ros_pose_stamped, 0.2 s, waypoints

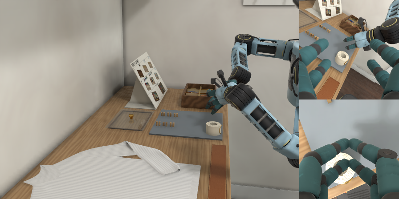R 447 -2 118, 56 -15 -81, -25 -97 0, 0, tips 19 -6 130, 19 7 130, -19 6 131, -19 -7 131. L 373 249 279, 42 -89 -20, -79 -46 41, 59, tips 19 38 131, 19 -38 131, -19 -38 131, -19 38 131. Base. Camera 200 1466 629, 34 -89 -30, -94 -35 0
right_pose: {position: {x: 0.4468, y: -0.0025, z: 0.1175}, orientation: {x: 0.945, y: -0.117, z: 0.304, w: 0.040}}
right_gripper: {position: 0.0000}
right_thumb: {thumb_x: 0.0186, thumb_y: -0.0064, thumb_z: 0.1304}
right_index: {index_x: 0.0186, index_y: 0.0068, index_z: 0.1302}
right_middle: {middle_x: -0.0186, middle_y: 0.0060, middle_z: 0.1306}
right_ring: {ring_x: -0.0186, ring_y: -0.0068, ring_z: 0.1306}
left_pose: {position: {x: 0.3731, y: 0.2492, z: 0.2793}, orientation: {x: 0.728, y: -0.268, z: 0.449, w: 0.444}}
left_gripper: {position: 0.0591}
left_thumb: {thumb_x: 0.0185, thumb_y: 0.0376, thumb_z: 0.1310}
left_index: {index_x: 0.0186, index_y: -0.0377, index_z: 0.1310}
left_middle: {middle_x: -0.0186, middle_y: -0.0376, middle_z: 0.1313}
left_ring: {ring_x: -0.0186, ring_y: 0.0380, ring_z: 0.1312}
base: {forward: 0.0000, left: 0.0000, turn_left: 0.000}

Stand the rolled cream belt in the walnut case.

right_pose: {position: {x: 0.4403, y: 0.0207, z: 0.0880}, orientation: {x: 0.945, y: -0.118, z: 0.304, w: 0.039}}
right_gripper: {position: 0.0003}
right_thumb: {thumb_x: 0.0186, thumb_y: -0.0039, thumb_z: 0.1292}
right_index: {index_x: 0.0186, index_y: 0.0026, index_z: 0.1290}
right_middle: {middle_x: -0.0186, middle_y: 0.0030, middle_z: 0.1286}
right_ring: {ring_x: -0.0186, ring_y: -0.0025, ring_z: 0.1288}
left_pose: {position: {x: 0.3731, y: 0.2489, z: 0.2795}, orientation: {x: 0.727, y: -0.268, z: 0.450, w: 0.444}}
left_gripper: {position: 0.0596}
left_thumb: {thumb_x: 0.0185, thumb_y: 0.0372, thumb_z: 0.1310}
left_index: {index_x: 0.0186, index_y: -0.0380, index_z: 0.1310}
left_ring: {ring_x: -0.0186, ring_y: 0.0385, ring_z: 0.1312}
base: {forward: -0.0001, left: -0.0001, turn_left: 0.000}
